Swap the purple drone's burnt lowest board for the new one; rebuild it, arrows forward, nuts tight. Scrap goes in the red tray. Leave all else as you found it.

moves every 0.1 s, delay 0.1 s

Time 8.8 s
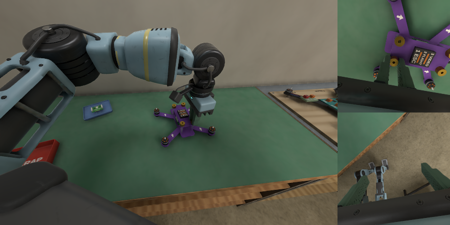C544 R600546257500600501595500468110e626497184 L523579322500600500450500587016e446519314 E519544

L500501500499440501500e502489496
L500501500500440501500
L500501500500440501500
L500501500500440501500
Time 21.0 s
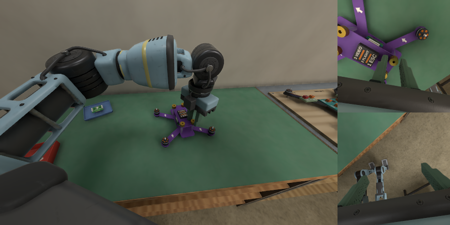C544 R600547257500600501595500468110e626497184 L522579322500600500544500410025e446531316 E519544

L500500500500504500500
hold
L500500500500500500489
hold
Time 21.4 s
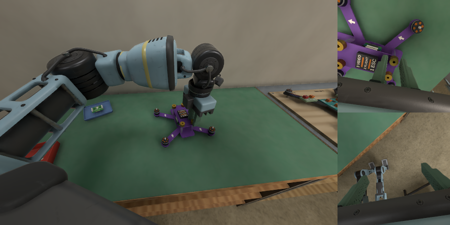C544 R600547257500600501595500468110e626497184 L522580322500600500536500407025e446531316 E519544

hold
L500500500500500500495
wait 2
L500500500500499500500
L500500500500482500500
Re499500500 L500500500500459500500e500493499
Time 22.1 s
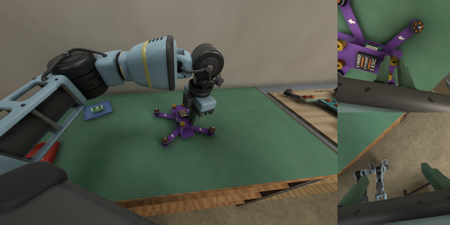C544 R600547257500600501595500468110e626497184 L522580322500600500540500408017e446531316 E519544

L500500500500447501500
L500500500500443501500
L500500500500442500500
L500500501500442500500
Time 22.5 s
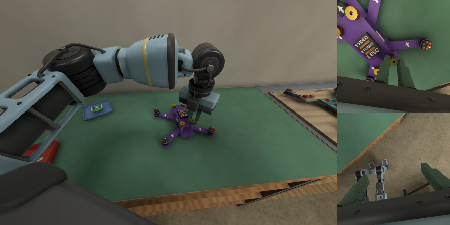C544 R600546257500600501595500468110e625497184 L522579322500600500593500463017e446528316 E519544

L500500501500442500500e499491498
L499500501500442501500
L499500500500442501500
L499500500500442501500
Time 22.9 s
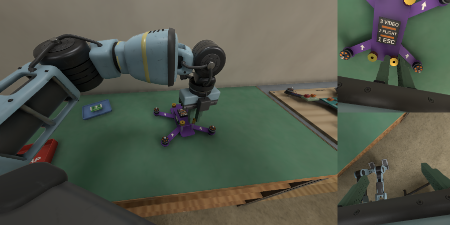C544 R600544257500600501595500468110e625496184 L522577321500600500588500547017e446524315 E519544

L499500500500442500500
L499500500500442500500
L499500500500442501500e499491498
L499500500499442501500
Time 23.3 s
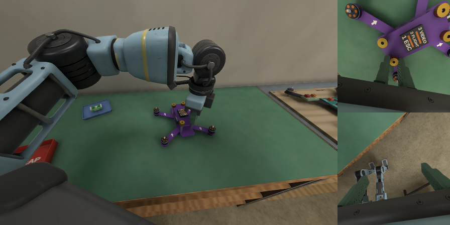C544 R600545257500600501595500468110e625496184 L522577322501600500522499598017e446521314 E519544

L500500500499442501500
L500500500500443501500e501490497
L500500500500442501500
L500500500500442500500
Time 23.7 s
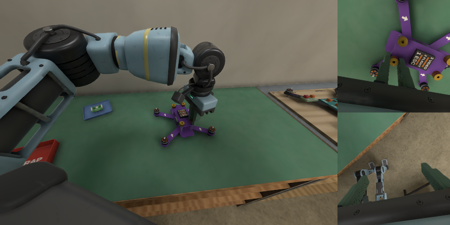C544 R600546257500600501595500468110e625497184 L522579322500600500440500580016e446519313 E519544

L500500499500442500500
L500500499500442501500e502487495
L501500499500443501500
L501500499500443501500
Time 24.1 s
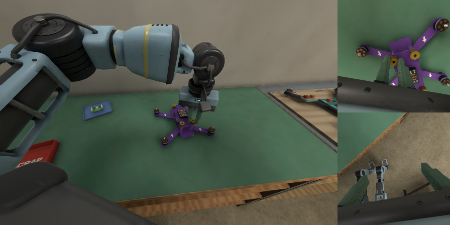C544 R600546257500600501595500468110e626497184 L522579322500600500400500506016e447514312 E519544

L501500499500442500500
L501500499500442500500
L501501499499442500500e504487494
L501501499499443500500
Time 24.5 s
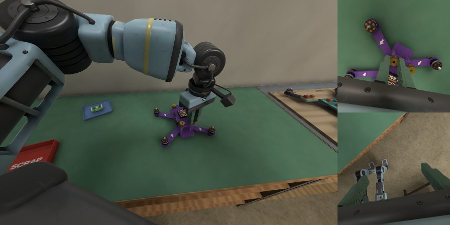C544 R600546257500600501595500468110e626497184 L522578322500600500430500428016e448509310 E519544

L501501499500459501500
L501501500500483501500
hold
hold
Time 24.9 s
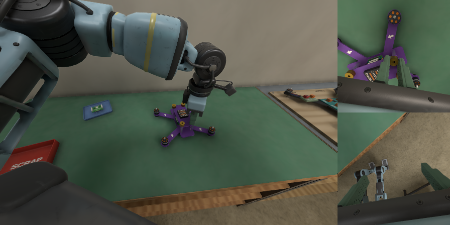C544 R600546257500600501595500468110e626497184 L522579322499600500471500404016e449506308 E519544

L500500500500500500500
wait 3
L500500500500500500510
L500500500500500500509
hold
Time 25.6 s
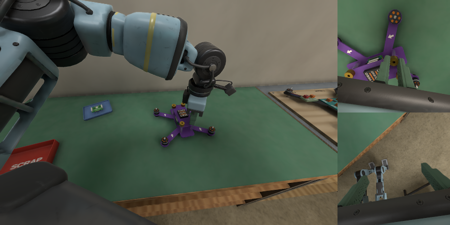C544 R600546257500600501595500468110e625497184 L522579322499600500471500404023e449506308 E519544

hold
L500500500500505500500
L501500500499525499500
L502501500499546499500
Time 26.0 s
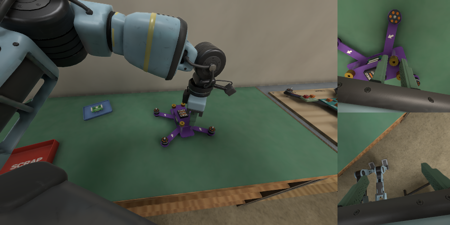C544 R600546257500600501595500468110e625497184 L522578322500600500464500407025e448508309 E519544

L501501501500556500500
L500500500501557499500
L500500500500557499500e497509504
L500500500500558500500
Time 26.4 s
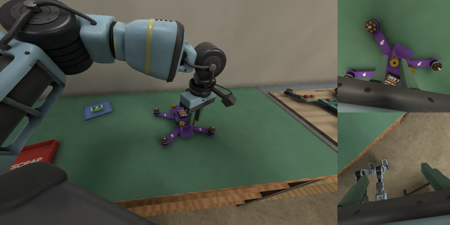C544 R600546257500600501595500468110e625497184 L522579322500600500407500462025e447513311 E519544

L500499500500558500500
L500500500500558499500
L500500500500558499500
L500500500500558499500e499506502
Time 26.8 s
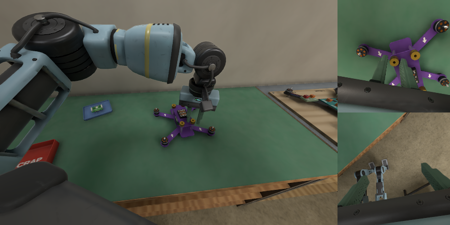C544 R600546257500600501595500468110e625497184 L523579322500600500411500546025e446518313 E519544

L501500500500558499500
L500500500500558499500
L500500500500558500500
L500500500501558500500
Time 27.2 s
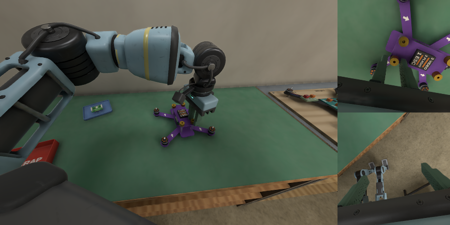C544 R600546257500600501595500468110e625497184 L523578322500600500477500597025e446521314 E519544

L500500500501557499500
L500500500500557499500e498504501
L500500500500558500500
L501500500500558500500
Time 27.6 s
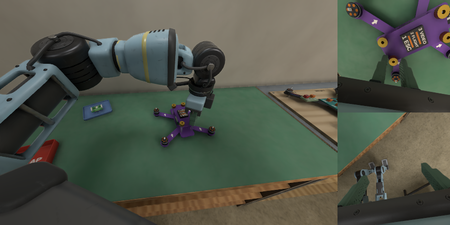C544 R600545257500600501595500468110e625497184 L523578322500600500559500581025e446523315 E519544

L501500500500558500500
L500500500500558499500
L500500500500558499500e499504501
L500500500500558500500
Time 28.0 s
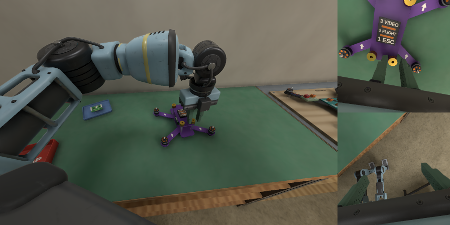C544 R600545257500600501595500468110e625496184 L523578322500600500600500507025e446527315 E519544

L500500500500558500500
L500501500500558500500
L500500501500557499500
L500500500500554499500e500502501
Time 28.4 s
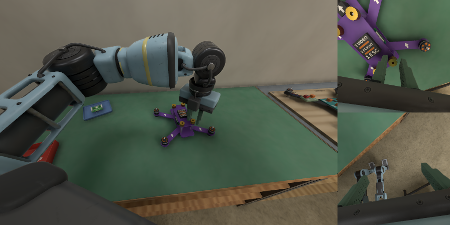C544 R600546257500600501595500468110e625497184 L523578322500600500570500429025e446530316 E519544

L500500500501534500500
L500500500501513500500
L500500500500502500500
L500500500
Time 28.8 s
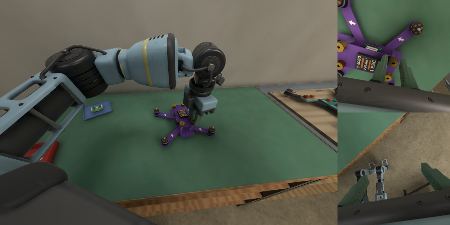C544 R600546257500600501595500468110e625497184 L523579322500600500536500407025e446530316 E519544

L500500500500499500489
hold
hold
L500500500500500500495
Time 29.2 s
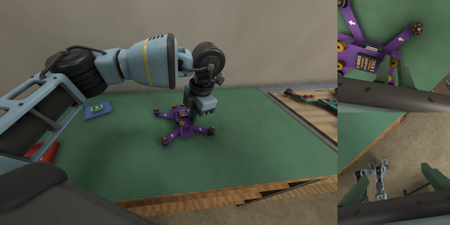C544 R600546257500600501595500468110e625497184 L523579322500600500536500407017e446530316 E519544

L500500500500496500500
L500500500500476500500
L500500500500455501500
L500500500500445501500
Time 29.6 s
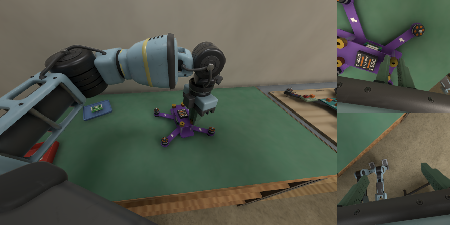C544 R600546257500600501595500468110e625497184 L523579322500600500558500418017e446530316 E519544

L500500499500442500500e501493499
L501500499500442500500
L501500499499442500500
L501500499499442500500
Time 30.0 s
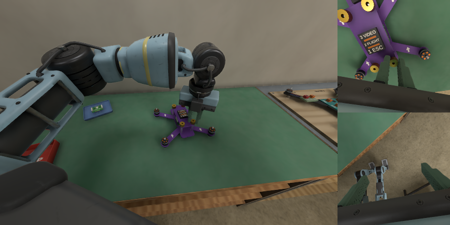C544 R600546257500600501595500468110e626497184 L523579322500600500600500490017e446528316 E519544

L501500499500442500500e499491498
L501500499500442500500
L501500500500442500500
L501501500500442500500
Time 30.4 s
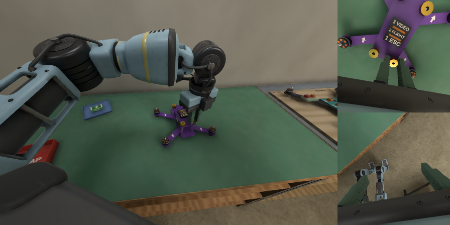C544 R600545257500600501595500468110e625496184 L523578322500600500572500569017e446523315 E519544

L501501500500442501500
L501501501500442501500
L501501501500442500500e501491498
L501501501500442500500
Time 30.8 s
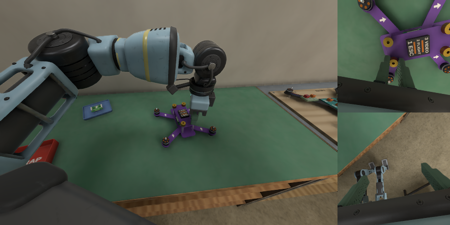C544 R600545257500600501595500468110e625496184 L523578321500600500495500600017e446521314 E519544

L501501502500442500500
L500501501500442501500e503491497
L500501502500442501500
L500501502500442501500
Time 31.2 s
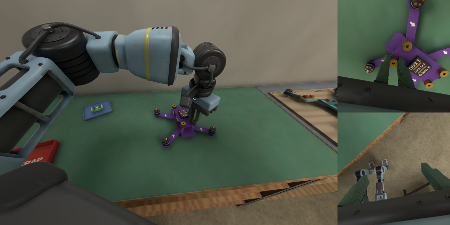C544 R600546257500600501595500468110e626497184 L523579321500600500420500561017e447518313 E519544

L499501502500442500500e501488496
L499501502500442500500
L499501502500441501500
L499501502500441501500
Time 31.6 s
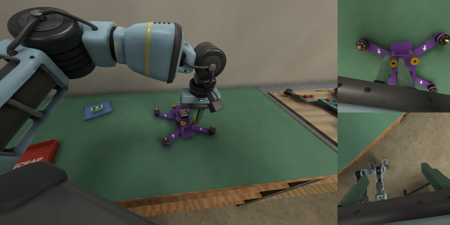C544 R600546257500600501595500468110e625497184 L523579322501600500402501479017e447513311 E519544

L498502502500442502500
L498502501500442502500
L498502501500446501500
L497502501500466501500
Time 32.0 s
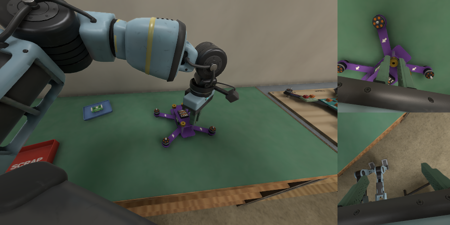C544 R600546257500600501595500468110e625497184 L523578322501600500453500412016e449509309 E519544

hold
L497502500500498501500
hold
hold
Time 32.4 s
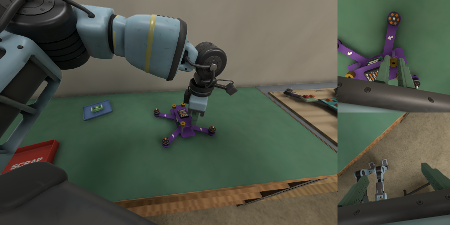C544 R600546257500600501595500468110e625497184 L523578322501600500472501404016e449508309 E519544

L498499500
L498498500
L499497500
hold
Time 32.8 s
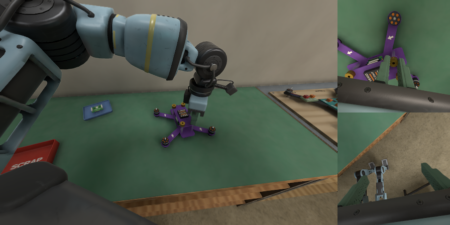C544 R600546257500600501595500468110e625497184 L523578322500600500471500404016e449508309 E519544

hold
L500499500
hold
L500501500e501497498
L500502500
hold
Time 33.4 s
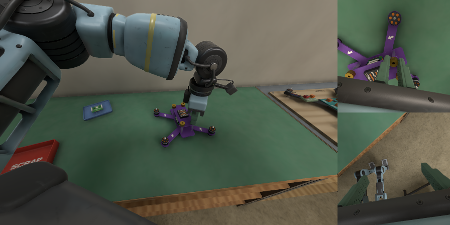C544 R600546257500600501595500468110e625497184 L523578322500600500471500404016e449507308 E519544

L500501501
hold
hold
L500501501500500500510
L500501501500500500509
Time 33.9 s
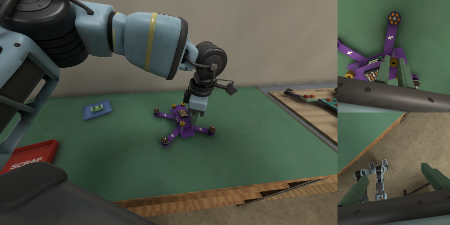C544 R600546257500600501595500468110e625497184 L523578322500600500471500404022e449507308 E519544

hold
hold
L500500499500513500500
L500500500500536500500
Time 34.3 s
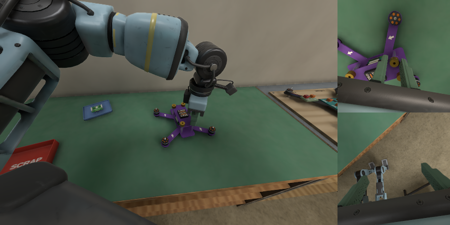C544 R600546257500600501595500468110e625497184 L523578322500600500464500407025e449507309 E519544

L499500500500552500500
L500500500500557500500
L500500500500558500500
L500500500500558499500e497509504
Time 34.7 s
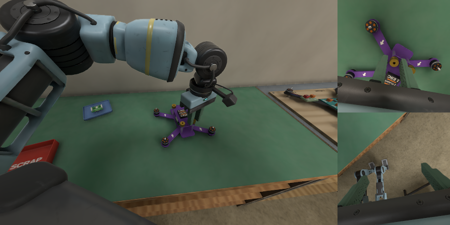C544 R600546257500600501595500468110e625497184 L523578322500600500408500462025e448513311 E519544

L500500500500558499500
L500500500500558500500
L500500500500558500500
L500500500500558499500
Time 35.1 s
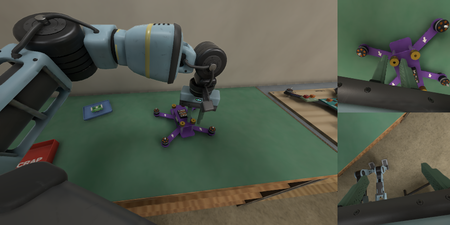C544 R600546257500600501595500468110e625497184 L523578322500600500411500545025e447517313 E519544

L500500501500558499500e498506502
L500500500500558500500
L500499500500558499500
L500500500500558499500
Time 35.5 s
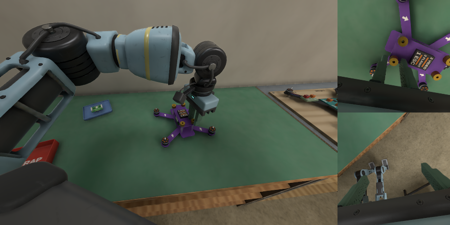C544 R600546257500600501595500468110e625497184 L523578322500600500477500597025e446521314 E519544

L499501500500558500500
L500500500500558500500e499505501
L501500500500558499500
L501500500500558499500
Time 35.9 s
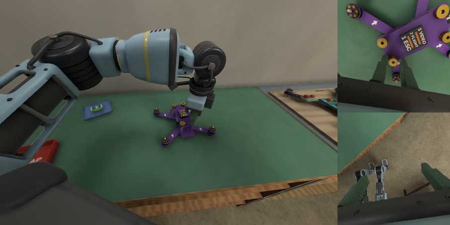C544 R600546257500600501595500468110e625497184 L523578322500600500559500581025e446524315 E519544

L500500500500558500500
L500500500500558500500e501505501
L500500500500558499500
L500500500500558499500
